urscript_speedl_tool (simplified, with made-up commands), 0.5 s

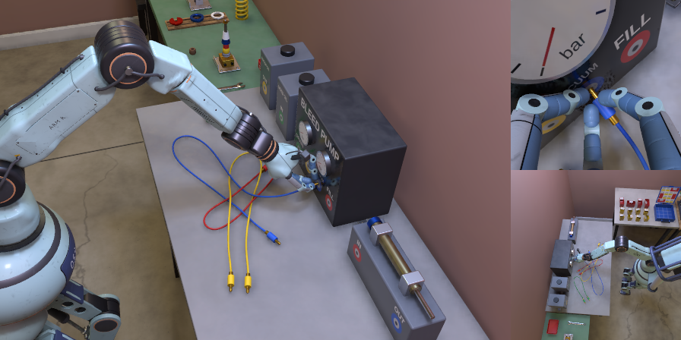R 156 1016 999, 70 71 3, -60 62 -51, 11, tips 0 -17 145, 10 6 145, -13 1 146. Base. Camera 1931, 1 70 72, 100 -1 0

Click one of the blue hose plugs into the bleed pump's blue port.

speedl(in_tool([-0.002, 0.006, -0.007, -0.03, -0.03, 0.01]), a=5)
rq_move(255)
set_thumb([0.000, -0.003, 0.002])
set_index([0.002, -0.001, 0.000])
set_middle([0.000, 0.000, 0.000])
set_base([0.000, 0.000, 0.000])
